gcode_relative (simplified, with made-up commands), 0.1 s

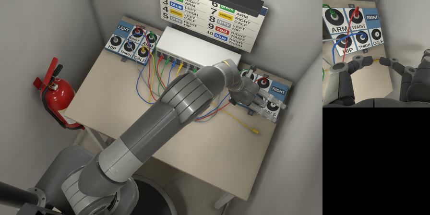R 692 -278 143, 25 -47 -84, -20 -88 43, 15, tips 0 -20 158, 30 125 157, 0 18 160, -30 122 159. Base. Camera 61 -271 1470, 29 21 -93, 52 -85 -3

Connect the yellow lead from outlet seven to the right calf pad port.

G91 G1 X-5.6 Y-3.6 Z1.2 A-0.4 B4.2 C4.3 S15.4
